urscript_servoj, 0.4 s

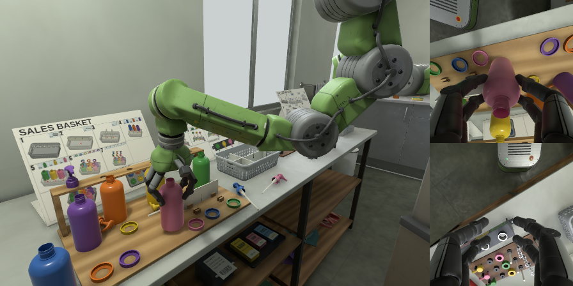R joints -1 -9 81 35 129 136 39, 528 -192 1039, 0 0 -100, 0 100 0, 41, tips 18 -29 147, 18 28 147, -18 28 147, -18 -28 147. L joints 78 -22 52 79 142 132 -17, 201 555 960, 19 5 -98, -27 96 0, 43, tips 19 30 146, 18 -30 146, -18 -29 146, -18 29 146. Torso joints 835. Base. Camera -348 569 1276, 92 -22 -31, -23 -97 0
servoj([-0.0108, -0.1601, 1.4096, 0.6181, 2.2451, 2.3805, 0.6854]) # right
rq_move(173) # right
set_thumb([0.018, -0.029, 0.147]) # right
set_index([0.018, 0.028, 0.147]) # right
set_middle([-0.018, 0.028, 0.147]) # right
set_ring([-0.018, -0.028, 0.147]) # right
servoj([1.3629, -0.3864, 0.9155, 1.3866, 2.4831, 2.2967, -0.3024]) # left
rq_move(167) # left
set_thumb([0.019, 0.030, 0.146]) # left
set_index([0.018, -0.030, 0.146]) # left
set_middle([-0.018, -0.029, 0.146]) # left
set_ring([-0.018, 0.029, 0.146]) # left
set_torso([0.835])
set_base([0.000, 0.000, 0.0000])

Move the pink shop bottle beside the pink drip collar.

rq_move(171) # right
servoj([1.3638, -0.3776, 0.8731, 1.3888, 2.5186, 2.2402, -0.2728]) # left
rq_move(198) # left
set_thumb([0.019, 0.015, 0.142]) # left
set_index([0.018, -0.007, 0.140]) # left
set_middle([-0.018, -0.008, 0.140]) # left
set_ring([-0.018, 0.007, 0.140]) # left
set_base([0.000, 0.000, -0.0002])
